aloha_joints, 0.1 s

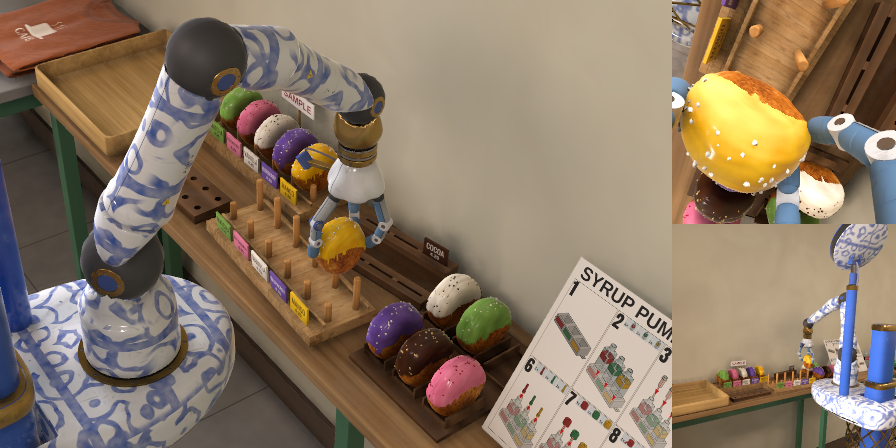R joints 50 18 52 117 -18 53 16, 440 -31 163, 1 0 -100, 100 -6 1, 68, tips 0 -76 145, 20 15 147, -21 16 147. Torso joints 509. Base. Camera -367 -1026 1170, 49 63 -61, 81 -59 3
[0.867, 0.314, 0.910, 2.045, -0.318, 0.916, 0.273, 0.48, 0.000, -0.076, 0.145, 0.020, 0.015, 0.147, -0.021, 0.016, 0.147, 0.509, 0.000, 0.000, 0.000]

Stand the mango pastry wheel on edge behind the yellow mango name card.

[0.831, 0.338, 0.890, 2.081, -0.341, 0.867, 0.316, 0.38, 0.000, -0.069, 0.147, 0.016, 0.011, 0.145, -0.017, 0.011, 0.145, 0.509, 0.000, 0.000, 0.000]
